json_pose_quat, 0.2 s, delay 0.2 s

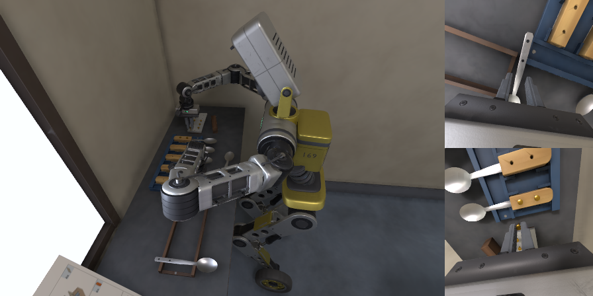R 492 -187 85, 0 -1 -100, 99 12 0, 10. L 350 171 48, 14 4 -99, 24 -97 0, 28. Base. Camera 68 722 792, 20 -72 -66, -97 -24 -3
{"right": {"position": [0.492, -0.187, 0.085], "rotation": [0.001, 0.664, 0.748, -0.003], "gripper": 0.010}, "left": {"position": [0.350, 0.171, 0.048], "rotation": [0.009, -0.990, -0.122, -0.073], "gripper": 0.028}, "base": [0.000, 0.000, 0.000]}

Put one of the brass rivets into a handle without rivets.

{"right": {"position": [0.493, -0.101, 0.083], "rotation": [0.001, 0.664, 0.748, 0.000], "gripper": 0.000}}
